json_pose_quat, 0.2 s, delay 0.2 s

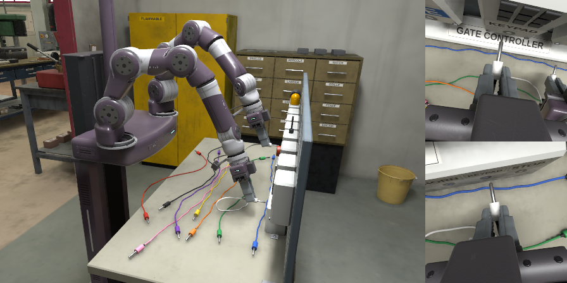R 511 -133 65, 40 -14 -91, -2 -99 15, 13. L 529 40 202, 40 0 -92, -1 -100 0, 13. Base. Camera 615 -1034 591, -24 91 -35, 96 27 2
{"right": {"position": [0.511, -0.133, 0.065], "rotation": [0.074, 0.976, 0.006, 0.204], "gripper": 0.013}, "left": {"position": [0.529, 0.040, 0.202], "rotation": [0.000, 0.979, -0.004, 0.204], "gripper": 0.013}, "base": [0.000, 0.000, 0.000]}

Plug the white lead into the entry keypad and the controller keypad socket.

{"right": {"position": [0.517, -0.128, 0.055], "rotation": [0.074, 0.975, 0.006, 0.207], "gripper": 0.000}, "left": {"position": [0.541, 0.031, 0.202], "rotation": [0.002, 0.979, -0.004, 0.205], "gripper": 0.000}}
